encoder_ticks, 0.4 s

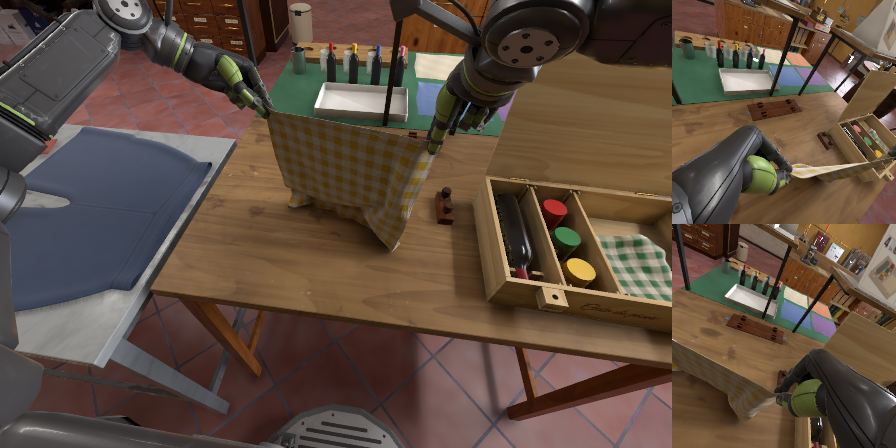R joints 126 32 -104 111 84 -78 98, 480 -77 278, 2 17 -98, 96 -27 -3, 0, tips 12 44 124, 19 50 125, 6 45 63, -10 43 56, -22 42 51. L joints 86 49 -67 70 118 -75 30, 563 200 266, -37 -71 -59, -93 25 28, 0, tips 9 -41 124, 17 -50 125, 6 -45 63, -10 -43 56, -22 -42 51. Torso joints 366. Base. Head 8 50. Camera 99 12 530, 63 9 -77, 14 -99 0
3483,2417,861,3307,3006,1163,3160,0,12,44,124,19,50,125,6,45,63,-10,43,56,-22,42,51,3026,2603,1287,2841,3393,1198,2385,0,9,-41,124,17,-50,125,6,-45,63,-10,-43,56,-22,-42,51,366,0,0,2048,2140,2617

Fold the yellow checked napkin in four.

3465,2415,856,3375,2992,1159,3232,0,17,59,118,19,34,118,6,44,63,-11,43,56,-21,41,51,2970,2674,1293,2946,3396,1236,2396,1,16,-60,118,20,-33,118,6,-45,63,-10,-43,56,-21,-42,51,366,0,0,2048,2141,2617
